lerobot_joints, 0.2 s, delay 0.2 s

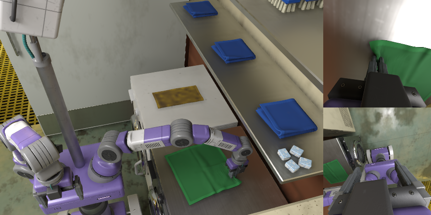R joints -62 29 -34 54 -2 111 30, 363 9 1302, 0 0 -100, 0 -100 0, 94. L joints 66 45 -18 54 10 66 -73, 184 725 865, 1 -5 -100, 11 -99 6, 8. Torso joints 202. Camera 835 198 2091, -69 17 -70, 25 97 0
{"right_j1.pos": -62.0, "right_j2.pos": 29.3, "right_j3.pos": -33.8, "right_j4.pos": 53.9, "right_j5.pos": -1.6, "right_j6.pos": 111.4, "right_j7.pos": 29.8, "right_grip.pos": 100, "left_j1.pos": 65.8, "left_j2.pos": 44.7, "left_j3.pos": -17.5, "left_j4.pos": 54.4, "left_j5.pos": 9.7, "left_j6.pos": 65.7, "left_j7.pos": -73.0, "left_grip.pos": 9, "t1.pos": 202.0}

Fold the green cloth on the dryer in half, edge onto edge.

{"right_j1.pos": -62.0, "right_j2.pos": 29.2, "right_j3.pos": -33.8, "right_j4.pos": 54.0, "right_j5.pos": -1.6, "right_j6.pos": 111.4, "right_j7.pos": 29.7, "right_grip.pos": 100, "left_j1.pos": 65.1, "left_j2.pos": 42.4, "left_j3.pos": -17.7, "left_j4.pos": 56.7, "left_j5.pos": 9.3, "left_j6.pos": 65.7, "left_j7.pos": -72.9, "left_grip.pos": 8, "t1.pos": 201.9}
